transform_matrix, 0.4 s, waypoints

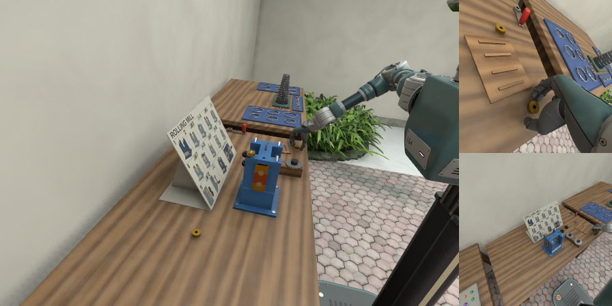R 339 -530 775, -2 -2 -100, 71 -71 0, 42, tips 15 18 124, 24 75 125, 7 75 125, -10 40 66, -22 39 59. Base. Camera 473 690 1362, 15 -86 -49, -97 -22 8
matrix: 0.707 0.707 -0.015 0.339 0.707 -0.707 -0.015 -0.530 -0.021 0.000 -1.000 0.775; gripper: 0.042; thumb: 0.015 0.018 0.124; index: 0.024 0.075 0.125; middle: 0.007 0.075 0.125; ring: -0.010 0.040 0.066; little: -0.022 0.039 0.059
base: 0.000 0.000 0.000

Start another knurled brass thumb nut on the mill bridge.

matrix: 0.716 0.698 -0.014 0.340 0.698 -0.716 -0.009 -0.530 -0.016 -0.003 -1.000 0.775; index: 0.023 0.076 0.125; little: -0.021 0.039 0.059
base: 0.000 0.000 -0.001
